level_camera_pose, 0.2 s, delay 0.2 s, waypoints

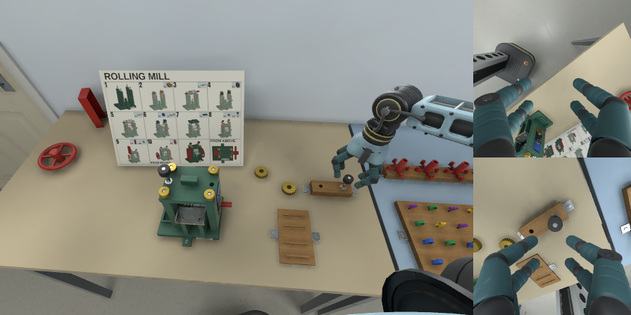R 303 515 352, -6 100 -8, 82 1 -58, 38, tips 19 -27 131, 19 27 131, -19 27 131, -19 -26 131. L -461 357 85, 1 100 0, -72 1 70, 56, tips 19 36 131, 19 -36 131, -19 -36 131, -19 36 131. Base. Camera 1486, 0 78 62, 100 0 0
R576629338494600492582501442038t500500500i500500500m500500500r500500500 L385589271501600500428501570056t500500500i500500500m500500500r500500500 B500500500

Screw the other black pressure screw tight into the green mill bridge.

R578632338495600493582500443038m500501500 L385589271500600500429500570056r500501500 B501500500
